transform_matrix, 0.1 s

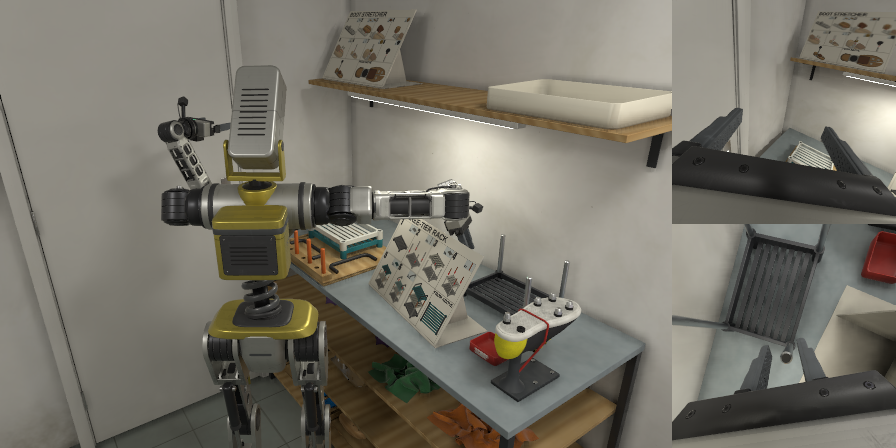R 317 -628 178, -17 -35 -92, -90 44 0, 36. L 491 220 575, 90 -43 -7, -43 -90 -7, 110. Base. Camera -1224 -275 914, 92 5 -38, 4 -100 -3
right matrix: -0.404 -0.898 -0.172 0.317 -0.827 0.439 -0.352 -0.628 0.391 0.000 -0.920 0.178; gripper: 0.036
left matrix: 0.032 -0.433 0.901 0.491 -0.094 -0.899 -0.428 0.220 0.995 -0.071 -0.070 0.575; gripper: 0.110
base: 0.000 0.000 0.000

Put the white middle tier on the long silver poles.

right matrix: -0.382 -0.910 -0.163 0.338 -0.837 0.415 -0.356 -0.620 0.391 0.000 -0.920 0.209
left matrix: 0.033 -0.433 0.901 0.491 -0.094 -0.899 -0.428 0.220 0.995 -0.071 -0.070 0.575
